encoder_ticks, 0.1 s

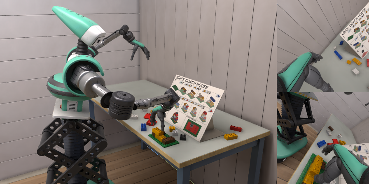R joints 70 64 -72 103 112 -72 -76, 427 -199 833, 0 0 -100, -27 96 0, 77, tips 15 1 124, 24 92 125, 6 92 125, -10 42 61, -21 39 55. L joints 94 82 -52 122 83 -90 39, 448 312 1113, 0 0 -100, -100 -1 0, 96, tips 15 12 123, 21 -106 124, 4 -106 125, -13 -107 122, -28 -104 102. Torso joints 218. Base. Camera 49 -1446 1426, 20 93 -30, 98 -22 -1
2843,2776,1226,3216,3322,1227,1187,77,15,1,124,24,92,125,6,92,125,-10,42,61,-21,39,55,3120,2980,1452,3437,2996,1025,2489,96,15,12,123,21,-106,124,4,-106,125,-13,-107,122,-28,-104,102,218,0,0,2048

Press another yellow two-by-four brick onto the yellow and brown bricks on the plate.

2847,2778,1230,3219,3325,1221,1192,77,15,1,124,24,92,125,6,92,125,-10,41,65,-21,40,58,3120,2980,1452,3437,2995,1026,2489,96,15,12,123,21,-106,124,4,-106,125,-13,-107,122,-28,-104,102,218,0,0,2048
